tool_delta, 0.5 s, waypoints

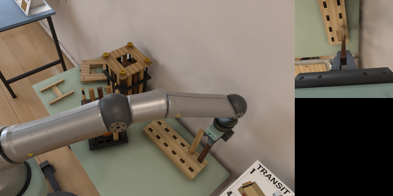R 297 757 405, 0 100 0, 78 0 63, 11. Base. Camera 985, 5 78 62, 100 -6 0

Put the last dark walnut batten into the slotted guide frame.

R513466416500500489489 B500500500
